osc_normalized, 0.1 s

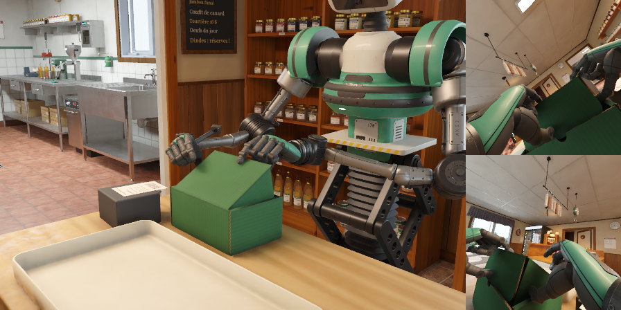R 556 -100 134, 22 86 -46, 62 25 74, 46, tips 18 6 124, 15 91 125, 6 44 74, -10 40 66, -21 39 59. L 502 10 137, 84 1 -54, -54 -2 -84, 32, tips 14 -16 124, 15 -82 125, 6 -43 74, -10 -40 65, -22 -39 59. Base. Camera 1179 751 403, -63 -74 -22, -76 65 0

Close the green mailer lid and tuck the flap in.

[0.000, 0.000, 0.000, 0.000, 0.000, 0.000, -0.30, 0.007, 0.013, 0.002, 0.000, 0.000, 0.000, 0.000, 0.000, 0.000, 0.000, 0.000, 0.000, 0.000, 0.000, 0.000, 0.000, 0.000, 0.000, 0.000, 0.000, 0.000, 0.75, 0.000, 0.000, 0.000, 0.000, 0.000, 0.000, 0.000, 0.000, -0.009, 0.000, 0.000, 0.000, 0.000, 0.000, 0.000, 0.000, 0.000, 0.000]
